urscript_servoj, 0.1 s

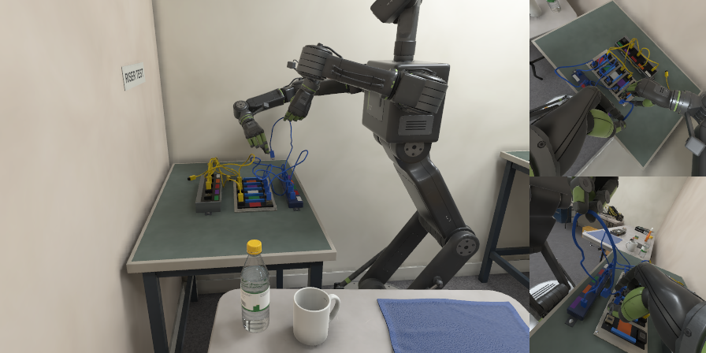R joints 77 40 -92 58 142 -89 -81, 467 -197 140, -39 20 -90, -12 96 26, 16, tips 15 26 124, 15 69 126, 6 43 75, -10 40 66, -21 39 60. L joints 106 -13 -94 95 77 -87 -164, 385 -206 273, 34 -64 -69, -34 -76 55, 0, tips 15 -37 125, 17 -51 126, 6 -45 63, -10 -43 56, -22 -42 51. Torso joints 458. Base. Camera 521 1203 553, -3 -94 -35, -100 4 -1
servoj([1.3442, 0.6895, -1.6059, 1.0164, 2.4721, -1.5474, -1.4192]) # right
rq_move(214) # right
set_thumb([0.015, 0.026, 0.124]) # right
set_index([0.015, 0.069, 0.126]) # right
set_middle([0.006, 0.043, 0.075]) # right
set_ring([-0.010, 0.040, 0.066]) # right
set_little([-0.021, 0.039, 0.060]) # right
servoj([1.8491, -0.2344, -1.6398, 1.6630, 1.3367, -1.5207, -2.8603]) # left
rq_move(255) # left
set_thumb([0.015, -0.037, 0.125]) # left
set_index([0.017, -0.051, 0.126]) # left
set_middle([0.006, -0.045, 0.063]) # left
set_ring([-0.010, -0.043, 0.056]) # left
set_little([-0.022, -0.042, 0.051]) # left
set_torso([0.458])
set_base([0.000, 0.000, 0.0000])

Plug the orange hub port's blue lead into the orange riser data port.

servoj([1.3318, 0.7477, -1.5979, 1.1236, 2.4671, -1.5017, -1.3863]) # right
rq_move(212) # right
set_thumb([0.015, 0.025, 0.125]) # right
set_middle([0.006, 0.044, 0.074]) # right
set_little([-0.021, 0.039, 0.059]) # right
servoj([1.8490, -0.2341, -1.6400, 1.6617, 1.3367, -1.5204, -2.8616]) # left
set_thumb([0.016, -0.053, 0.120]) # left
set_index([0.019, -0.038, 0.121]) # left
set_ring([-0.010, -0.042, 0.056]) # left
set_little([-0.021, -0.041, 0.051]) # left
set_base([0.000, 0.000, -0.0001])
